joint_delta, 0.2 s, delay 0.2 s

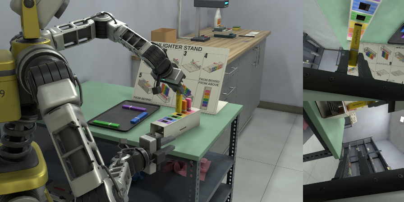R joints 9 48 -62 119 -72 -41 16, 423 -106 917, 92 39 0, 0 -1 100, 22. L joints 102 17 -108 96 57 -88 107, 554 93 1024, 63 33 -71, -43 90 4, 21. Torso joints 438. Base. Camera -81 -1064 1434, 39 86 -33, 91 -41 1

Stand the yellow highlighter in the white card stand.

L483502490492477514505479
